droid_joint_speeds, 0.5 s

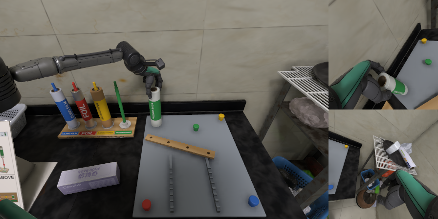R joints 29 99 -2 135 82 -77 54, 395 -301 1131, 0 0 -100, 99 -14 0, 11, tips 14 28 124, 15 65 125, 7 44 74, -10 41 66, -22 39 60. L joints 100 56 -102 82 78 -49 28, 632 318 989, 0 0 -100, -100 6 0, 48, tips 15 -15 124, 24 -78 125, 6 -78 125, -10 -40 66, -21 -39 60. Torso joints 286. Base. Head 23 34. Camera 118 35 1353, 71 33 -62, 40 -92 -3

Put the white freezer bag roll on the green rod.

[0.03, -0.03, -0.04, 0.00, -0.02, -0.02, 0.00, 0.88, 0.000, 0.000, 0.000, 0.000, 0.000, 0.000, 0.000, 0.000, 0.000, 0.000, 0.000, 0.000, 0.000, 0.000, 0.000, 0.18, 0.03, 0.02, 0.02, 0.12, -0.18, -0.08, 0.68, 0.002, -0.021, -0.004, 0.000, 0.015, -0.002, 0.000, 0.015, -0.003, 0.000, 0.001, -0.010, 0.002, 0.000, -0.010, 0.003, 0.000, 0.000, 0.000, 0.00, 0.00]
